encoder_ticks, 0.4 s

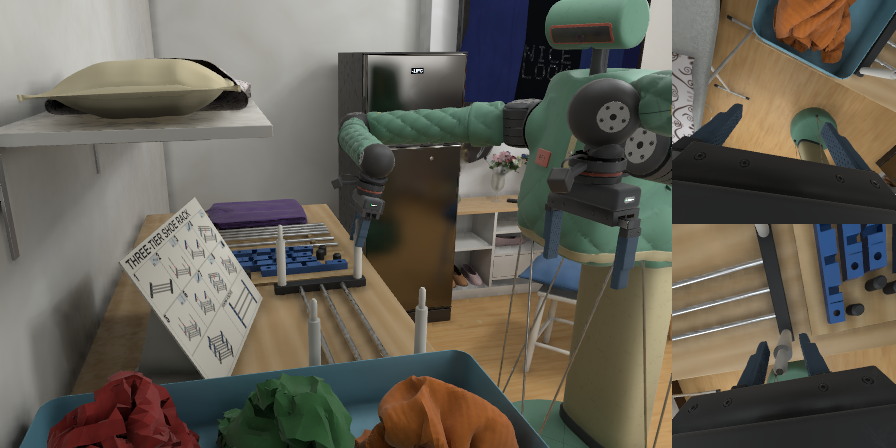R joints 84 46 -90 127 -110 88 -95, 638 -114 131, 24 -1 -97, -5 -100 0, 42. L joints 14 111 -12 123 108 -82 34, 529 562 305, 0 0 -100, 13 -99 0, 110. Torso joints 621. Base. Camera 1060 1151 590, -27 -92 -30, -96 28 -1
3001,2566,1027,3497,793,3049,966,42,2205,3306,1917,3443,3281,1118,2435,110,621,0,0,2048

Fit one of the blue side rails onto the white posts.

3014,2565,1038,3466,820,3048,972,42,2204,3305,1916,3444,3279,1120,2435,110,623,0,0,2048
